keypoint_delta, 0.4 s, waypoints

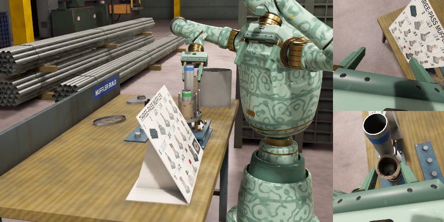R 102 358 1740, -16 76 -63, -97 -1 24, 54. L 259 214 1263, -41 85 -32, -62 0 79, 110. Base. Camera 602, 0 28 96, 100 1 0

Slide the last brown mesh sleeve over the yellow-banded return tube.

R501558500495500502504500500 L500500500 B500500500
